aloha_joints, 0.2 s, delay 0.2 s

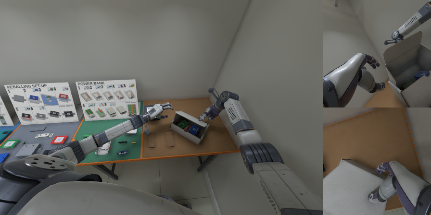R joints 55 7 -30 43 46 -89 43, 644 -87 100, -54 53 -65, 69 -16 -70, 75, tips 14 2 124, 24 91 126, 6 91 125, -10 40 66, -22 39 60. L joints 17 42 -41 93 4 18 43, 588 129 154, 60 -60 -53, -43 32 -84, 54, tips 15 -12 124, 24 -81 126, 6 -82 125, -10 -41 66, -21 -39 60. Torso joints 782. Base. Camera 126 25 692, 66 22 -72, 31 -95 0
[0.301, 0.731, -0.710, 1.616, 0.073, 0.306, 0.743, 0.56, 0.015, -0.012, 0.124, 0.024, -0.081, 0.126, 0.006, -0.082, 0.125, -0.010, -0.041, 0.066, -0.021, -0.039, 0.060, 0.960, 0.121, -0.518, 0.751, 0.811, -1.550, 0.750, 0.78, 0.014, 0.002, 0.124, 0.024, 0.091, 0.126, 0.006, 0.091, 0.125, -0.010, 0.040, 0.066, -0.022, 0.039, 0.060, 0.782, 0.000, 0.000, 0.000]

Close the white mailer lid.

[-0.077, 0.544, -0.396, 2.042, 0.031, -0.141, 0.544, 0.38, 0.015, -0.020, 0.124, 0.024, -0.070, 0.126, 0.006, -0.072, 0.125, -0.010, -0.041, 0.066, -0.021, -0.039, 0.060, 0.952, 0.123, -0.520, 0.764, 0.807, -1.547, 0.758, 0.76, 0.015, 0.003, 0.125, 0.024, 0.091, 0.126, 0.006, 0.092, 0.125, -0.010, 0.040, 0.066, -0.022, 0.039, 0.060, 0.781, 0.000, 0.000, 0.000]
